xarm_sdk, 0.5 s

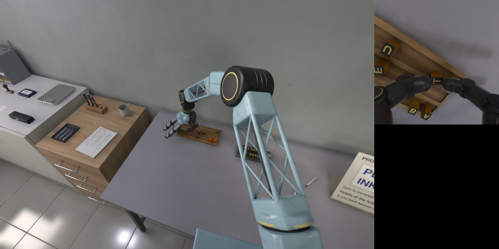R 753 428 781, -3 6 -100, -47 88 7, 16, tips 0 -21 158, 30 122 159, 0 19 160, -30 124 157. Camera 18 224 1646, 67 17 -72, 25 -97 0
arm.set_servo_cartesian([752.6, 428.2, 781.0, 176.0, 0.3, -151.9])
arm.set_gripper_position(90)
arm.move_thumb(0.0, -20.6, 157.8)
arm.move_index(30.3, 122.0, 159.5)
arm.move_middle(0.0, 18.9, 159.7)
arm.move_ring(-30.3, 123.9, 157.3)

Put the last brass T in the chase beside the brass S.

arm.set_servo_cartesian([752.6, 428.3, 780.9, 176.0, 0.3, -151.9])
arm.set_gripper_position(41)
arm.move_thumb(0.0, -14.6, 157.8)
arm.move_index(30.3, 124.8, 156.7)
arm.move_middle(0.0, 16.8, 160.6)
arm.move_ring(-30.3, 123.6, 157.6)
